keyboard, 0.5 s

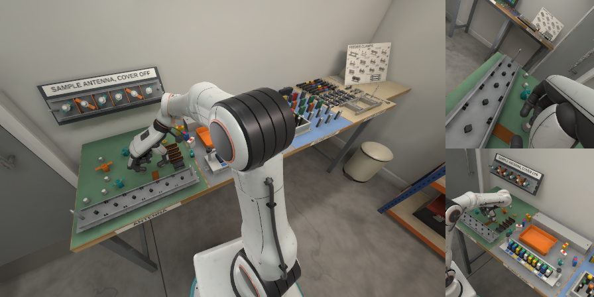R -298 554 430, -6 100 -2, -91 -6 -41, 23, tips 23 35 154, 24 97 157, 9 62 106, -14 58 94, -30 56 84. Base. Camera 611, 0 71 70, 100 0 0

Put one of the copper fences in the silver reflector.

> a1 f4 x2 thumb 0 1 0
